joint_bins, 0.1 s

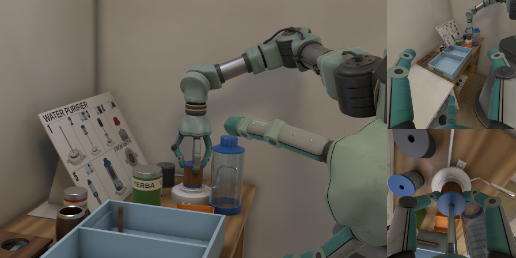R joints 68 117 -94 89 -101 78 -2, 117 -713 98, 0 0 -100, -63 78 0, 47, tips 0 -31 145, 27 16 145, -27 16 146. L joints 57 34 -27 100 -90 95 -138, 468 70 355, -13 -95 -28, -94 3 34, 142, tips 0 82 147, 71 -41 147, -71 -41 147. Torso joints 415. Base. Camera 781 390 498, -50 -84 -22, -86 50 4

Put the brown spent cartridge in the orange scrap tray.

124 131 138 129 126 138 124 58 128 128 128 128 128 128 128 128 128 128 128 128 128 128 128 128 255 128 128 128 128 128 128 128 128 128 128 128 128 128
